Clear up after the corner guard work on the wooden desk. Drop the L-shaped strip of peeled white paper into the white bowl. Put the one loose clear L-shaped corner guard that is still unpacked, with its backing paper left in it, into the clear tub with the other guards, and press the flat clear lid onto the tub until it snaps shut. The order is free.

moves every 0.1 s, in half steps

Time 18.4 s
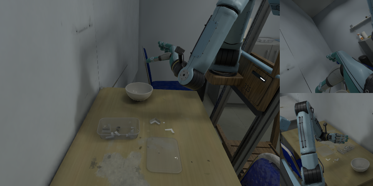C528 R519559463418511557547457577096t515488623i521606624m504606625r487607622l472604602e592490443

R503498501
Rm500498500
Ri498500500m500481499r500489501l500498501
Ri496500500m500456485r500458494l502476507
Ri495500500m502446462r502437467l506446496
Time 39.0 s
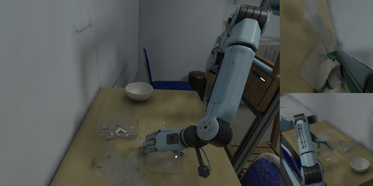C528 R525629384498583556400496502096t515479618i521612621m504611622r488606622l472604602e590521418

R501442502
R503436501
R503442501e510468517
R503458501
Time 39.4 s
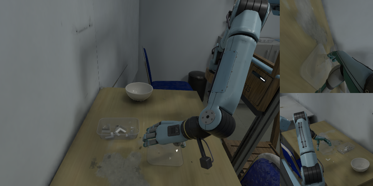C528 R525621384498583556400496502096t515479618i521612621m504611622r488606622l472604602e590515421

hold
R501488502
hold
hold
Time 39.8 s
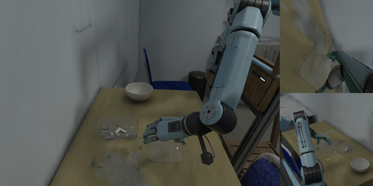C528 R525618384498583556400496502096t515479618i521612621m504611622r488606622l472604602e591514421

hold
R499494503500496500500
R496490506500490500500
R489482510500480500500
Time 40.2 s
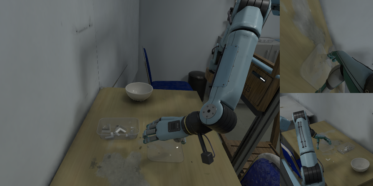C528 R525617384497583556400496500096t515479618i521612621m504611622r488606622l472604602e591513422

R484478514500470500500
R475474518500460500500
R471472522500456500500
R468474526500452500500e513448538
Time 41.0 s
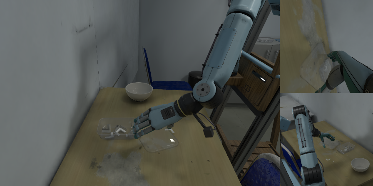C528 R514611390472583549410496456096t515479618i521612621m504611622r488606622l472604602e593499433

R463488530501450502500
R461488531501450502500
R461492531500450500500
R462494533500452500500
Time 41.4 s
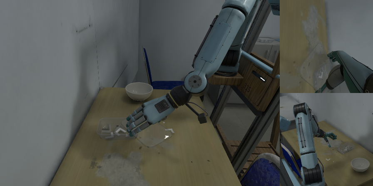C528 R507609394459582539426495433096t515479618i521612621m504611622r488606622l472604602e593494438

R461496536502452499500
R462498533502450499500
R461500534502450499500
R460502532500450500500
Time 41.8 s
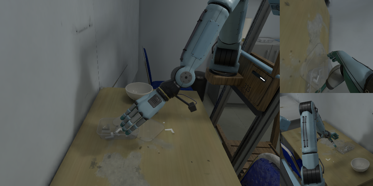C528 R501609399450582528446496416096t515479618i521612621m504611622r488606622l472604602e584491447

R459500530498450501500
R459502530498448501500
R459504530498448501500
R458506528498448501500
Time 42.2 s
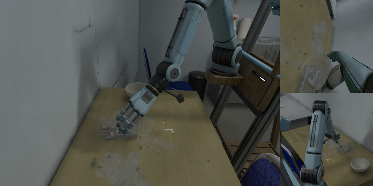C528 R494611403445582514471497404096t515479618i521612621m504611622r488606622l472604602e567490463

R460510527498450501500
R462512527498452501500
R465512525498456501500
R472510520498466501500
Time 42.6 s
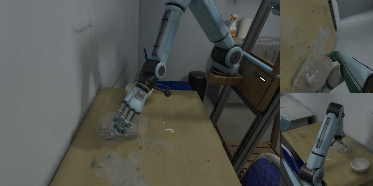C528 R488613407443582499496497400096t515479618i521612621m504611622r488606622l472604602e551494481

R477506513498476501500
hold
R495500503500492500500
R498498501
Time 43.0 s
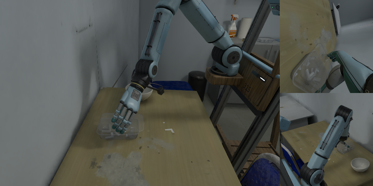C528 R485614408443582493506496400096t515479618i521612621m504611622r488606622l472604602e544498490

hold
hold
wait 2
R503498501
R501500502
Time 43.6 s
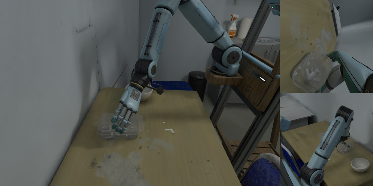C528 R485614408444582493508497400096t515479618i521612621m504611622r488606622l472604602e543498491

R500504504
R495508509
R489516514
R486520517
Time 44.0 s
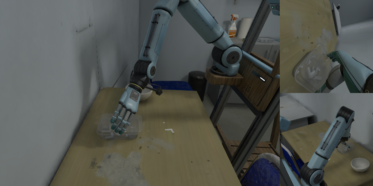C528 R484616410444582493508497400096t515479618i521612621m504611622r488606622l472604602e542499491

R488524517
R492522515498498501500
R495522509
R498516505
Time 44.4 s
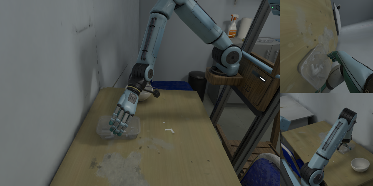C528 R482620412444582492508496400096t515479618i521612621m504611622r488606622l472604602e539503493

R501510502500500500500
R501506502
hold
hold
hold
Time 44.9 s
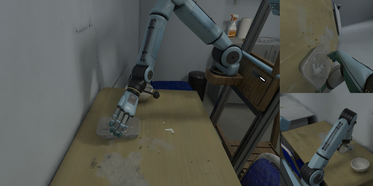C528 R482621412444582492508496400096t514479618i521613621m504611622r488606622l472604602e538504493

R502498499t499501500i501498501
R502496499t500501500i500499500
Rt500499500i500500499
R502492499t500499500i500501500m500501500r500501500l500501499
R500488500t500499499i500501500m500502499r500502500
R501478502t500499499i500501499r500502499l500503498
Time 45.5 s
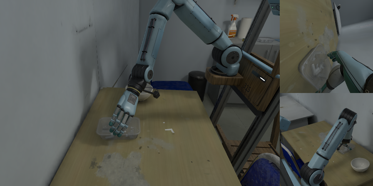C528 R482621412444582492508496400096t515478618i521614620m504612622r488607622l472603603e538503493

R501458502t499497497i500504496m500506496r500508496l500507495
R503440501t500494496i500508494m500508494r500512492l500512491
R503430501t501496497i500506496m500507495
R502434499r500508494
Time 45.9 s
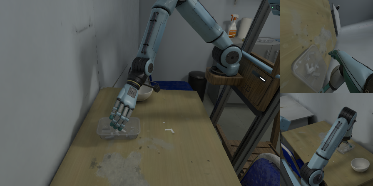C528 R482612412444582492508496400096t515473614i521620615m504620616r488619614l473612597e542499496

R502454499
Rl499504497
R502488499
Rl499504496
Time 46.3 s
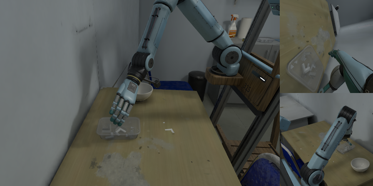C528 R482608412444582492508496400096t515473614i521620615m504621616r488622612l472615594e544497498

Rl499503497
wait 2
Rt516510505i501504498m500503500
Rt547538505i502511494m500509499r499504499
Rt562568491i504514491m500522494r497511495l496501499
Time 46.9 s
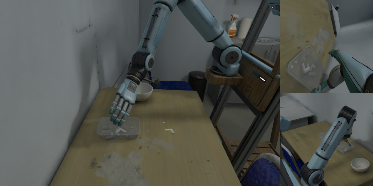C528 R482608412444582492508496400096t537485620i522626612m504625615r488623611l472616593e544497498

Rt545589469i504516487m500526488r496518489l492504496
Rt502590458i503511489m500518490r496517488l490505494
Rt480563467i502507492l492507492
Rt476533483i501502497m500503497r499502498l496503496
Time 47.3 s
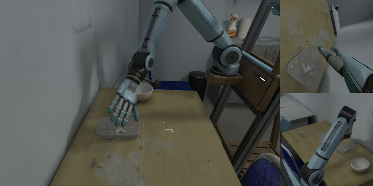C528 R482608412444582492508496400040t573592578i526642599m504651604r483644599l462619590e544497498

Rt487507500i497490510m500494506r500497503l498502497
Rt492488511i491461527m499456522r501477515l500493505
Rt488473515i491430528m500410507r504426515l505460515
Rt477461508i496420513m502407467r506405478l513428496
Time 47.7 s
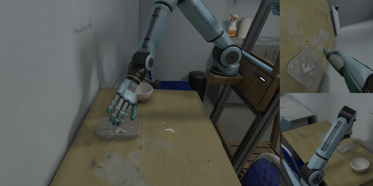C528 R482608412444582492508496400000t555588586i518603625m503600625r484610617l463605601e544497498

Rt468457495i499449501m503444450r506430451l515433463
Rt475469492i500478497r503474459l504465456
Rt486483495i499495499l505493476
Rm500499497r500500494l503500494
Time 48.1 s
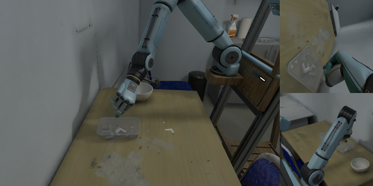C528 R482608412444582492508496400000t523546582i517553626m506544576r490540571l477538563e544497498

R503498501499500498500t498498499i501495499r500500495l501501497
R503500501497500495500i501496499l501501497
R501502502497498488500
R499506503493496479500
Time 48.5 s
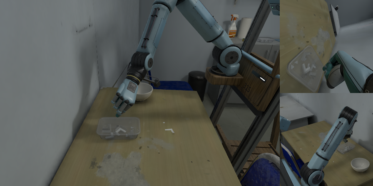C528 R482608412446584491508495400000t521545581i517548625m506543575r490540566l478539560e542498501

R497508503491496471500
R495510504487494462500
R494508505484494457500
R492510506483492453500
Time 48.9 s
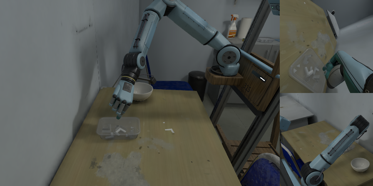C528 R482611412462592485510488401000t521544581i518548625m506543575r490540566l478539560e531513518

R493508508483492453500
R493510508482492451500
R493512508482492451500
R494516507483492453500
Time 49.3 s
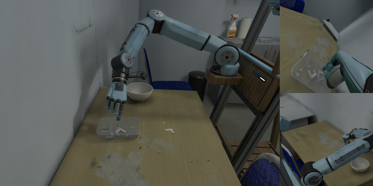C528 R482613413488596476509477403000t521544581i518548625m506543575r490540566l478539560e522538532

R495520504482494457500
R497522503487494466500
R498524501491496476500
R500526500
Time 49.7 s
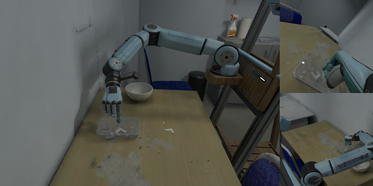C528 R482616413507595469507469405000t521544581i518548625m506543575r490540566l478539560e518555535

R502528499
R502530499
R502530499499500498500
R502536499
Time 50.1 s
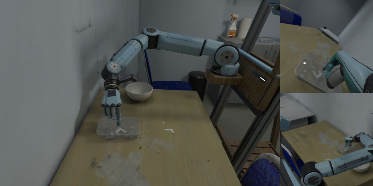C528 R482619413511594467506466406000t521544581i518548624m506543575r490540566l478539560e518559535

R503546501
R503552501i499501500
R503558501
R502562499
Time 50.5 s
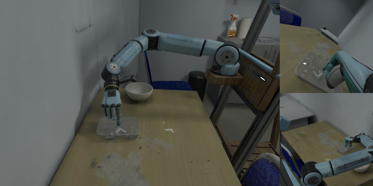C528 R482620413512593465506465407000t521544580i517547624m506543575r490540566l478539560e518561535

R502564499
hold
hold
R502558499
R502548499
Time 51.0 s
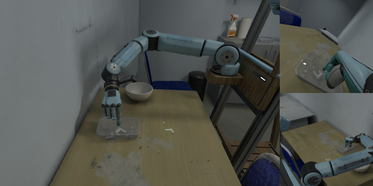C528 R482620413512593465506464407000t521544580i517547624m506543575r490540566l478539560e518561536

R501530497
R501506497
R501476497i499502500
R502444499
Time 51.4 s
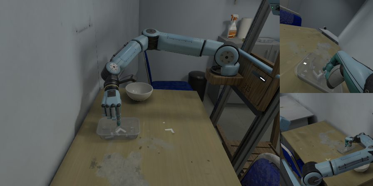C528 R482620413512593467506466406000t521544580i517547624m506543575r490540566l478539560e518559535

R504408498
R504392498i500501500
R504404498
R502426499i500501500
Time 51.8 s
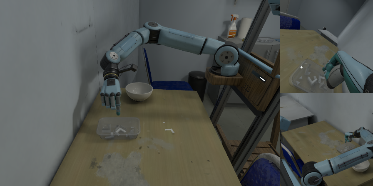C528 R482606413512594467506467406000t521544580i518546624m506543575r490540566l478539560e519549535

R503454501i500501500
hold
Ri500501500
hold
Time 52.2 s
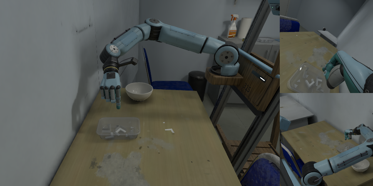C528 R482600413512594467506467406000t521544580i518545624m506543575r490540566l478539560e520546535

Ri500501500
hold
Ri500502501
Rt499501508i498510503
Rt498492528i497530505
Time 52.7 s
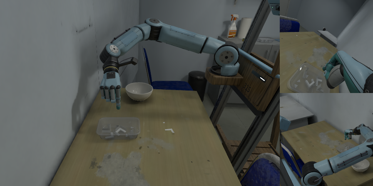C528 R482600413512594467506467406000t521544586i517552626m506543575r490540566l478539560e520546535

Rt495468542i497546502
Rt495451533i499544499l501500500
Rt496454513i500534495
Rt499474500
